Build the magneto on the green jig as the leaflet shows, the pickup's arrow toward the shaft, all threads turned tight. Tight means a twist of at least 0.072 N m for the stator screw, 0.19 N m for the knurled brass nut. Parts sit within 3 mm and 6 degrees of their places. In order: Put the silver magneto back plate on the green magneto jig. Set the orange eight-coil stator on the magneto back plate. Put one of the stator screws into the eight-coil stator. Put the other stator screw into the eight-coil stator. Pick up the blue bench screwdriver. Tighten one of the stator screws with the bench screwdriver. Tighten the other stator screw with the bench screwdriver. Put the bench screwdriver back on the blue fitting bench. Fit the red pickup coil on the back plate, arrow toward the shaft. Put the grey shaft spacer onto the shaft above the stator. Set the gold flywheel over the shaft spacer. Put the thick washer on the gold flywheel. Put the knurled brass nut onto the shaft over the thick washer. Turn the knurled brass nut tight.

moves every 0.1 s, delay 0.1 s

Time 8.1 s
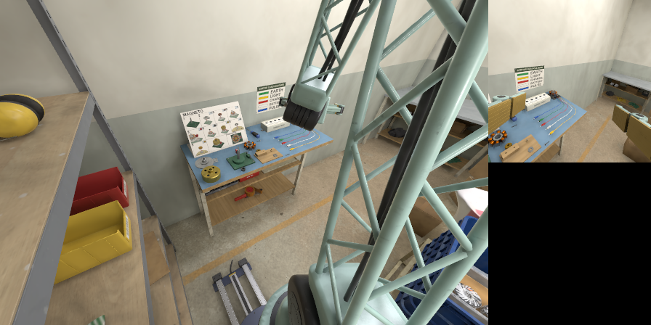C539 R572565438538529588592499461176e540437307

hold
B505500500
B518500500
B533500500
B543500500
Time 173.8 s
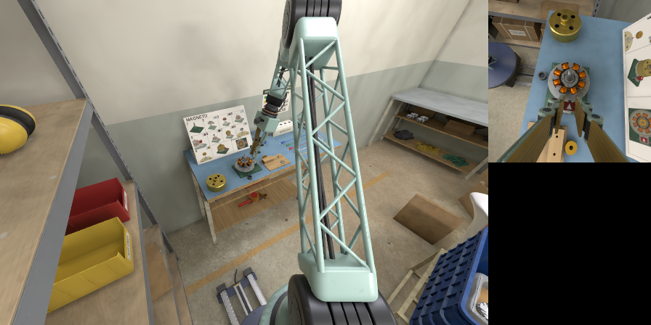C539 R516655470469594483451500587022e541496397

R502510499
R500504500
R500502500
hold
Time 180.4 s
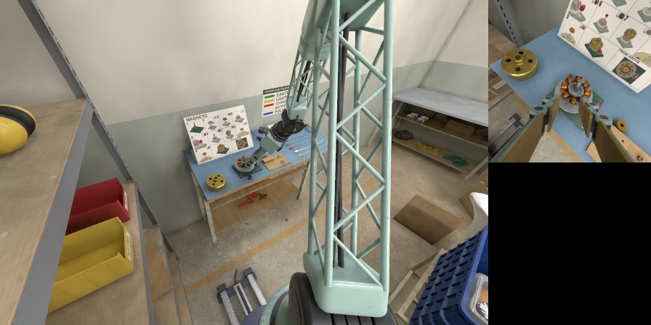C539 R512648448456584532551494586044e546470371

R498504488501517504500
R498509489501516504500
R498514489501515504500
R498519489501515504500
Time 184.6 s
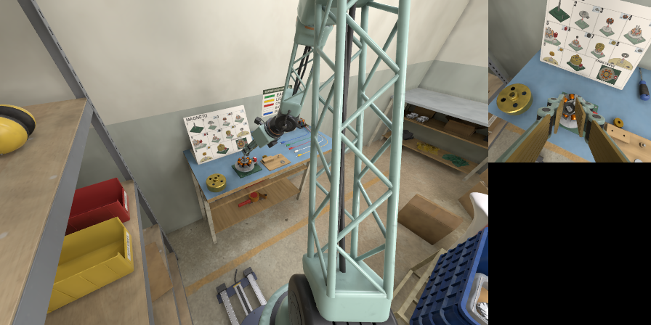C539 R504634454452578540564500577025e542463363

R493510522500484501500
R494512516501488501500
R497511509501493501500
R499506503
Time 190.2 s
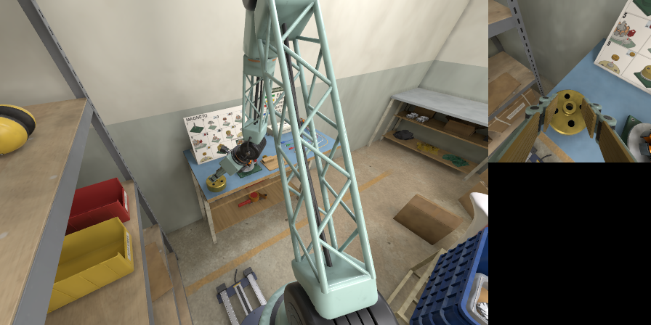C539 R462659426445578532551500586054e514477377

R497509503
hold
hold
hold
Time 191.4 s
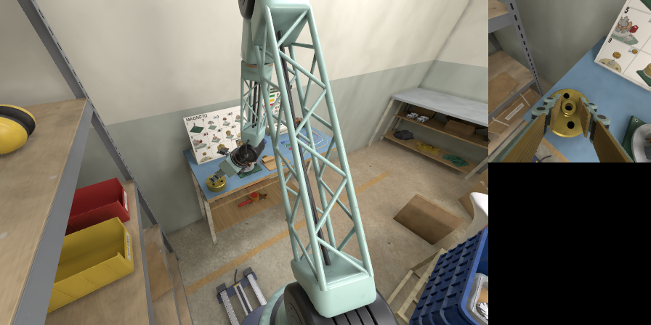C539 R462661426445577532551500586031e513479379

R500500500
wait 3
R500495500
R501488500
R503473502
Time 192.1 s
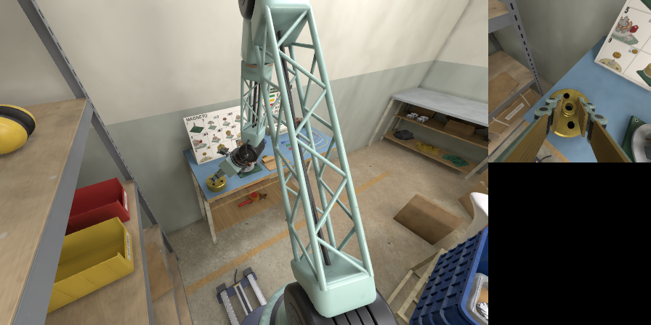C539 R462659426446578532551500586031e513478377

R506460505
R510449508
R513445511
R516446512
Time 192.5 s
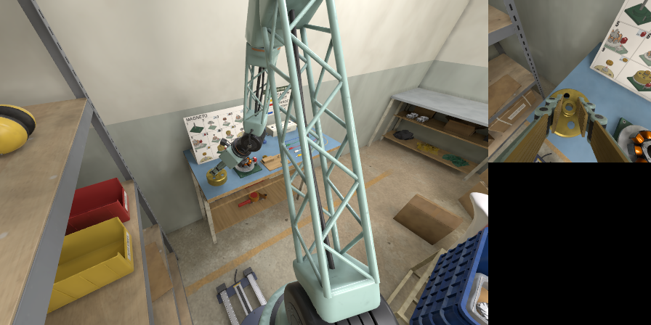C539 R465644428446578531551501586031e520464362

R518450516
R524462521
R530474526
R536487532
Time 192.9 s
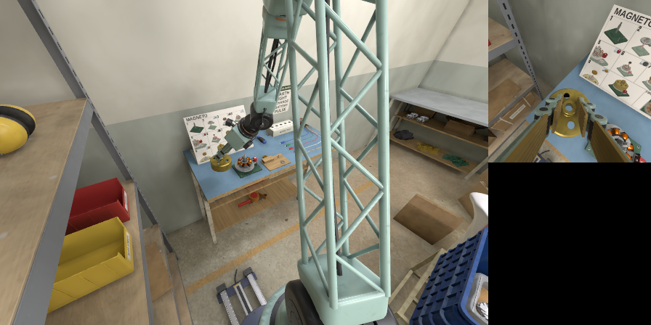C539 R474627436446578531551501586031e529457353

R541494535
R543499537
R542501536
R537505532
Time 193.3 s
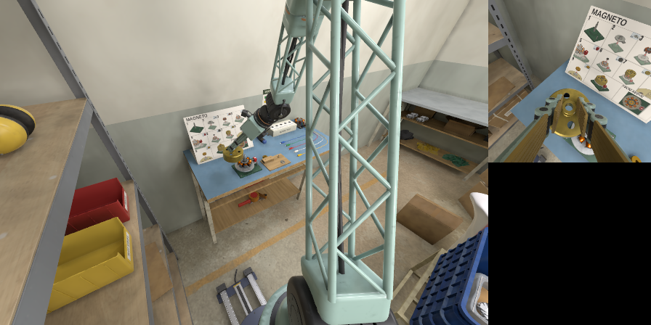C539 R491625450445578530550502587031e540462361

R530507526
R519508517
R509506508
R503502502
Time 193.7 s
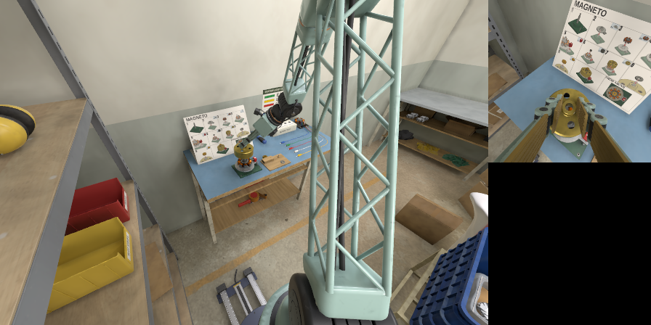C539 R501629459445577531551501586031e545466367

hold
hold
hold
R500500500
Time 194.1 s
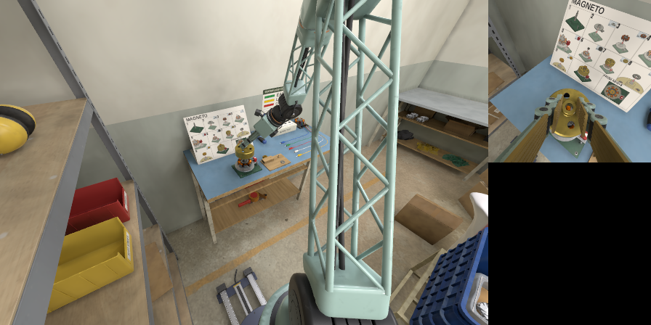C539 R502630460446578532551500586031e545466367

R500503500
R501509500500500500500
R501513499
R500516499
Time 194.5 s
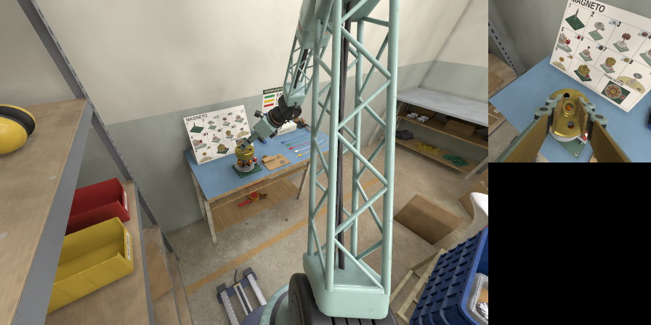C539 R502633460446578532551500586031e545468370

R500518499
R501519499
R501518499
R501516499
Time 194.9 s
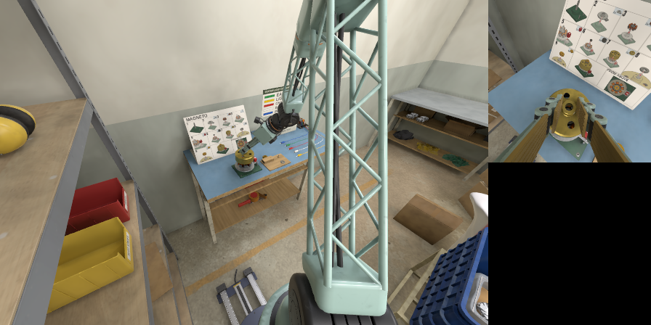C539 R502642460446577532551500586031e545473376

R500515499
R500513499
R500512499
R500509499
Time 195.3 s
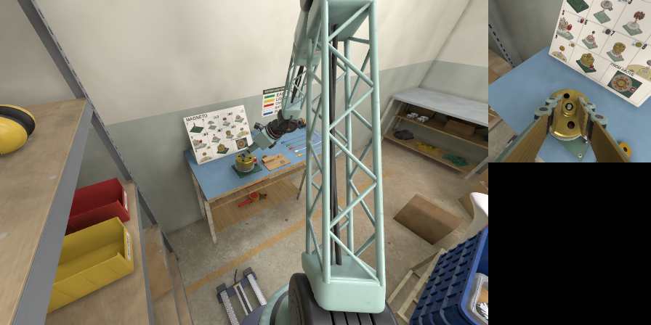C539 R502649460446578532551500586031e545478380

R501504499
hold
hold
R500499500
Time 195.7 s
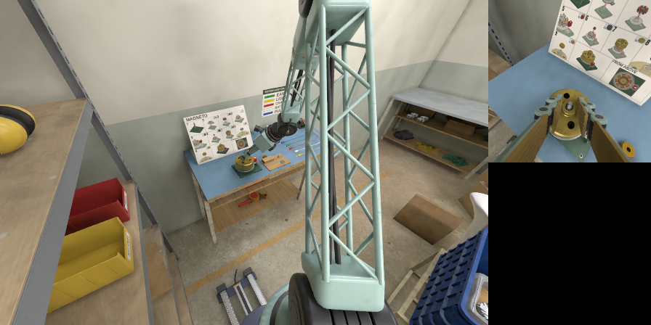C539 R502650460446578532551500586031e545478381

hold
R500501500500500500512
hold
hold
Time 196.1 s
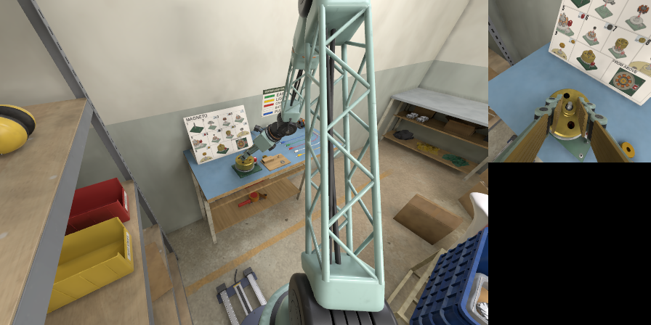C539 R502650460446578532551500586032e545479381

hold
hold
hold
R500495500
R500489500
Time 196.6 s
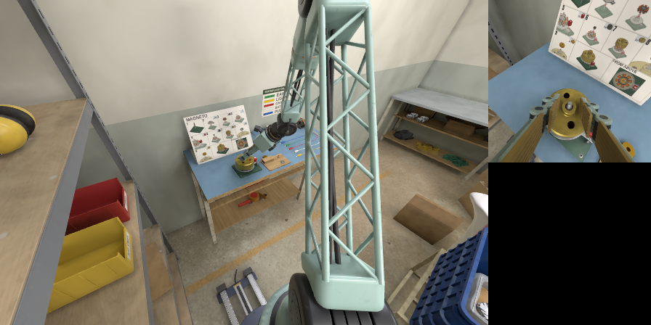C539 R502650460446578532551500586043e545478381

R502481500500501500500
R506477502500502500500
R516480503500506500500
R527489505500510500494
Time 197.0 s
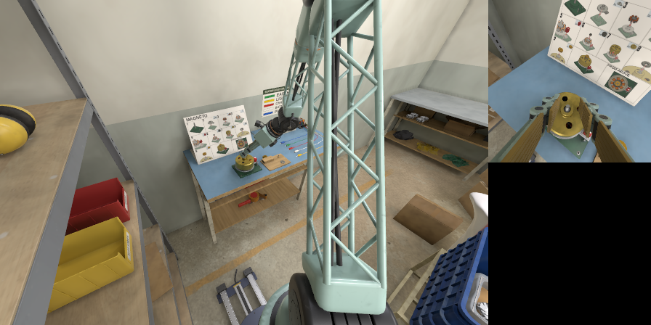C539 R505642460447578535555500584043e546473375

R538502507500513500500
R545513510500516500500
R550520510501518501500
R552522509501519500500
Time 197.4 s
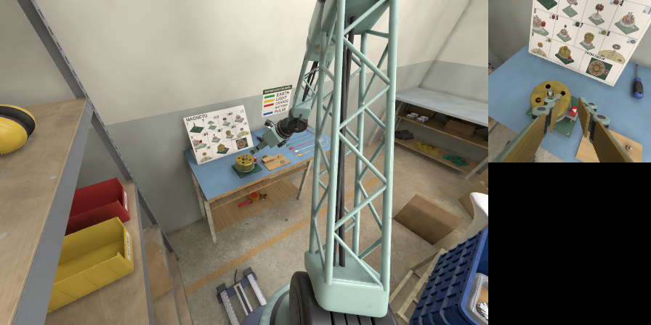C539 R523645464455577545571501570037e554474375

R553522510501520499500
R552522510501520499500
R552521510501520499500
R551520510501520499500
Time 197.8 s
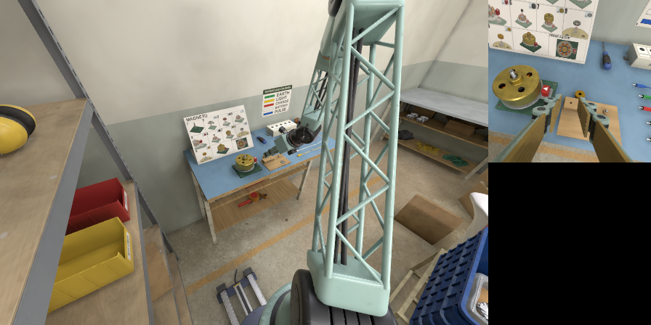C539 R547655468470576557589502545037e563479380

R547519509501518498500
R541517508500516498500
R531513506500512498500
R520508504500509499500
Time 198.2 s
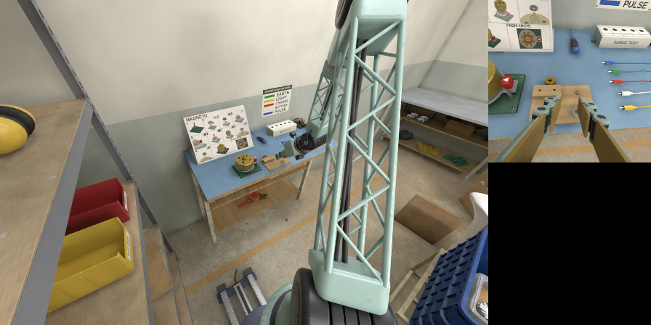C539 R562662471481576562596501528037e569485384

R510504502
hold
hold
hold
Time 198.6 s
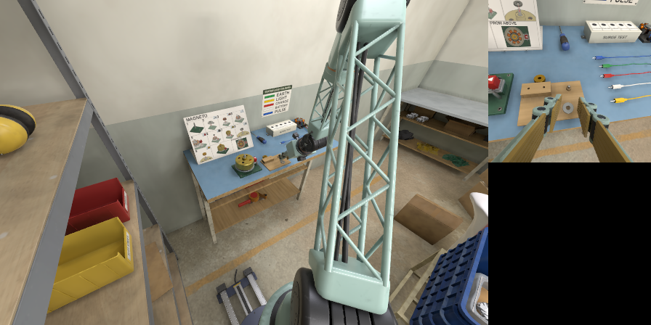C539 R564663472483576563597501525037e570486384

R499503502
R498508504
R498513506
R498515506
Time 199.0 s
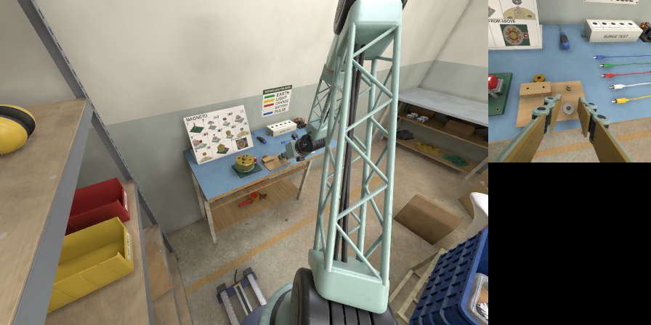C539 R563666473483576563597501525037e569488387

R498512505501500499500
R499508503
hold
hold
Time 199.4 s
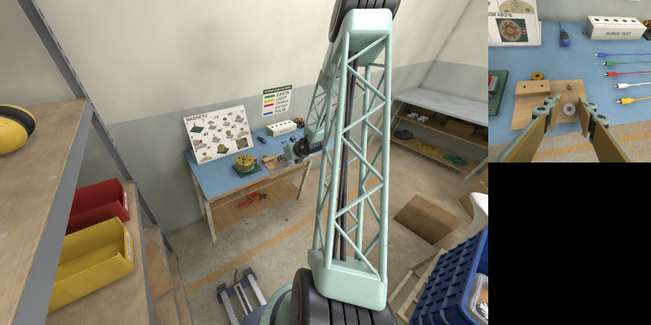C539 R563669474484576563597500525037e569491390

R500500500
R500500500500500500462
R500500500
hold
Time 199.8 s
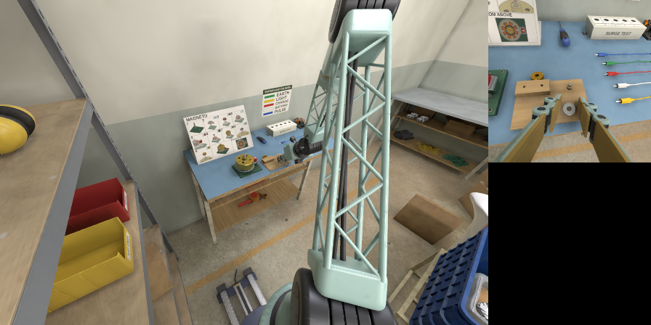C539 R563669474484576563597500525036e569491390

hold
hold
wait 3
R500494500
R498487500
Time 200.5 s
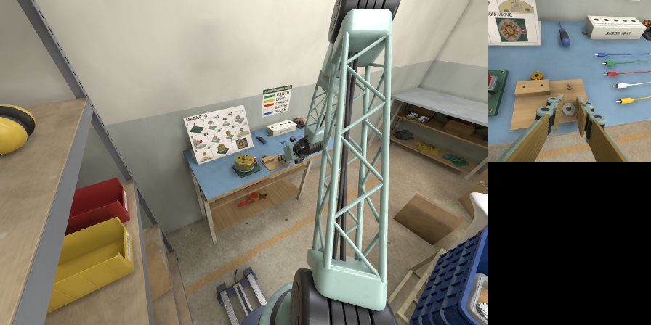C539 R563669474484576563597500525027e569491389

R489478497500499500500
R478474495500498500500
R465472492500496500500
R456475489499494500500
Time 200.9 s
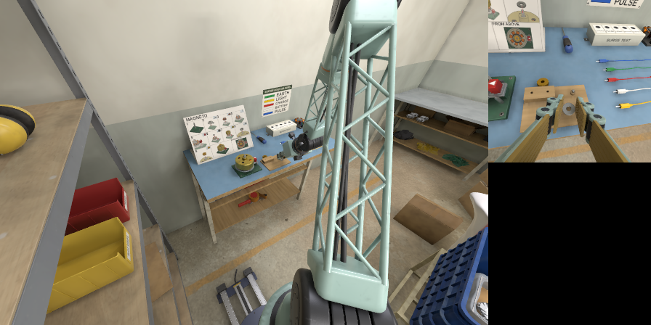C539 R557660473483576563596500526027e562482383

R451476488499493500500
R450476488500493501500
R450477488500493501500
R450477488500493501500
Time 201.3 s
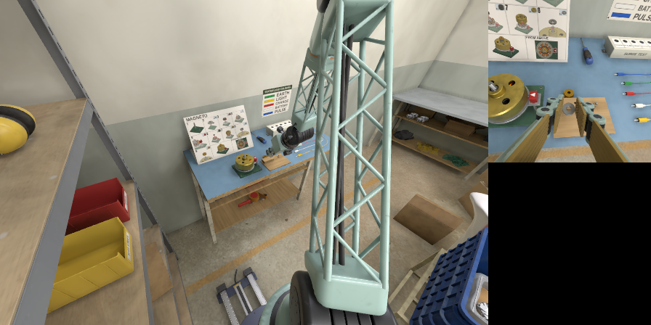C539 R537650468478576561594499534027e549473375

R449477488500493501500
R450477488500493501500
R451477489500493501500
R453480489499493501500
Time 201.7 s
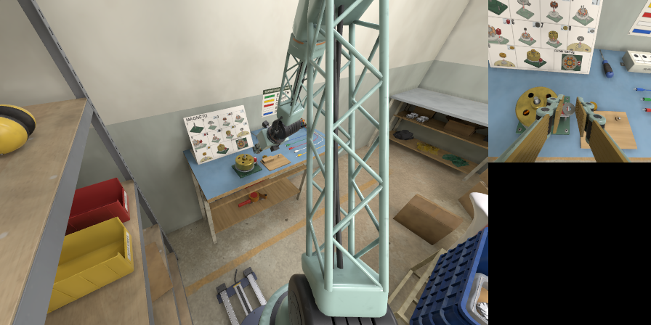C539 R516640463474576560591498542027e537466366

R462491491499494501500
R474504495500496502500
R486512498
R496513499
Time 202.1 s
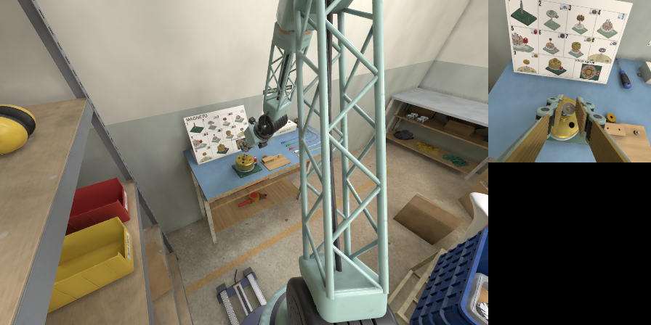C539 R502637460470576557588499548027e531465365

R500508499
R501504500500499500500
hold
hold
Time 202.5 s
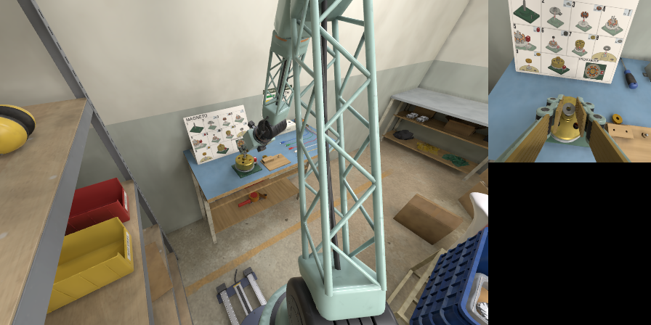C539 R501640459468576557587500549027e532467367

R500503500499500500500
R500507500499500499500
R500512501499500499500
R500515500
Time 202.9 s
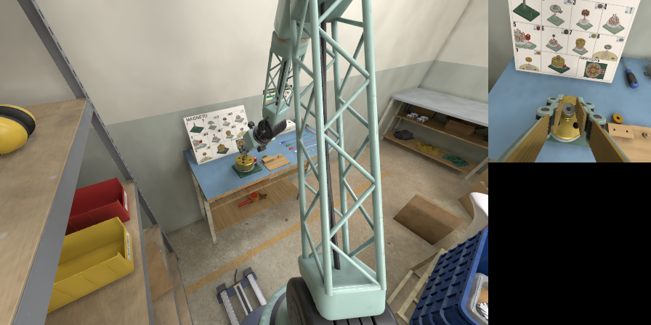C539 R501642459469576556587500549027e531468369

R501513500
R500509500
hold
hold
